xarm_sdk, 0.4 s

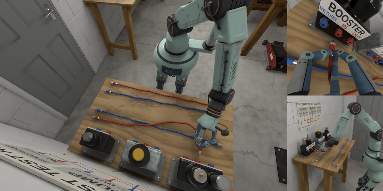R 567 218 951, 77 -14 -62, -8 -99 13, 4, tips 0 -20 145, 5 0 148, -4 1 147. Base. Camera 740 57 1631, -45 -22 -86, -29 95 -8
arm.set_servo_cartesian([567.4, 218.0, 950.6, 168.3, -50.9, 4.5])
arm.set_gripper_position(23)
arm.move_thumb(0.0, -20.4, 144.6)
arm.move_index(5.4, -0.1, 147.7)
arm.move_middle(-4.0, 0.9, 147.5)
base.move(0.0, 0.0, 0.0)

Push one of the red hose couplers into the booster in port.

arm.set_servo_cartesian([574.7, 215.6, 949.7, 167.5, -58.5, 2.8])
arm.set_gripper_position(196)
arm.move_thumb(0.0, 3.7, 131.1)
arm.move_index(-31.2, -17.6, 112.7)
arm.move_middle(31.1, -17.7, 112.9)
base.move(-0.2, 0.0, 0.0)
